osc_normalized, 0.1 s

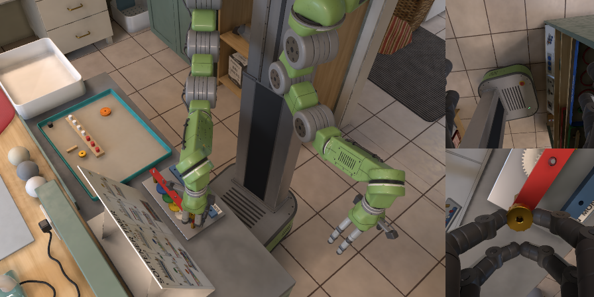R 501 179 88, -1 0 -100, -92 -39 1, 19, tips 18 -17 146, 18 18 146, -18 6 143, -18 -7 143. L 245 555 125, 0 0 -100, 96 -29 0, 126, tips 18 74 147, 18 -74 147, -18 -74 147, -18 74 147. Base. Camera 905 618 1135, -48 -42 -77, -68 73 2

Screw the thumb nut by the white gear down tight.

[0.026, 0.005, 0.000, 0.000, 0.000, -0.353, 0.92, 0.000, 0.000, 0.000, 0.000, 0.000, 0.000, 0.000, 0.000, 0.000, 0.000, 0.000, 0.000, 0.000, 0.000, 0.000, 0.000, 0.000, 0.000, -1.00, 0.000, 0.000, 0.000, 0.000, 0.000, 0.000, 0.000, 0.000, 0.000, 0.000, 0.000, 0.000, 0.000, 0.000, 0.000]
